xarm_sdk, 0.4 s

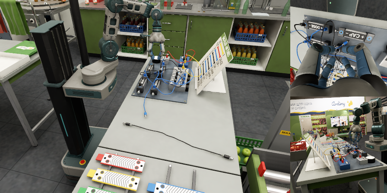R 431 207 1004, 2 -27 -96, 65 74 -19, 35, tips 0 -27 157, 28 0 158, 0 27 157, -27 0 157. Base. Camera 572 -1043 1584, -14 80 -59, 99 17 -1
arm.set_servo_cartesian([430.5, 207.2, 1004.3, -168.6, 11.2, 141.0])
arm.set_gripper_position(187)
arm.move_thumb(0.0, -27.4, 157.4)
arm.move_index(27.6, 0.0, 157.7)
arm.move_middle(0.0, 26.9, 157.3)
arm.move_ring(-27.1, 0.0, 157.3)
base.move(0.0, 0.0, 0.0)

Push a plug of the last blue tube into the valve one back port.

arm.set_servo_cartesian([404.0, 164.9, 1045.5, -173.6, 6.8, 125.2])
arm.set_gripper_position(189)
arm.move_thumb(0.0, -27.6, 157.4)
arm.move_middle(0.0, 27.1, 157.9)
base.move(-0.1, 0.0, 0.0)
